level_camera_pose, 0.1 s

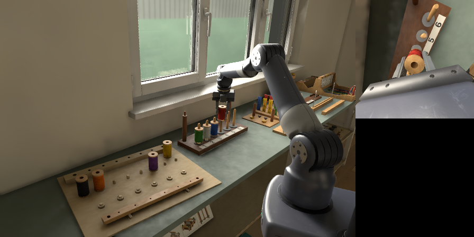R 239 494 1303, 2 98 17, 99 0 -16, 41. Base. Camera 649, 0 38 92, 100 -1 0
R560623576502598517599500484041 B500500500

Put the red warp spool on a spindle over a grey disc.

R560633576502598517599500484032
